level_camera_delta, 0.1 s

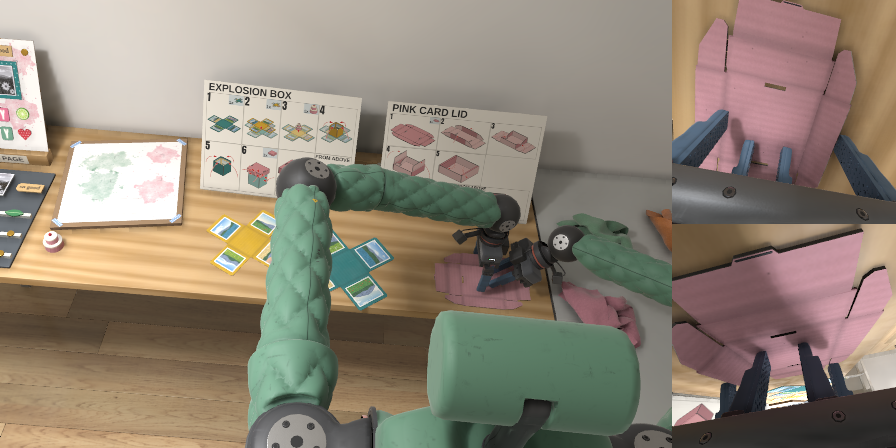R 482 1297 974, -67 74 5, -7 0 -100, 30. L 448 1282 989, 0 100 -1, 8 1 100, 110. Base. Camera 1314, 5 75 66, 100 -6 0

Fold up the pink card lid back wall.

R499514499500501498500 L501508508497500500499 B500500500
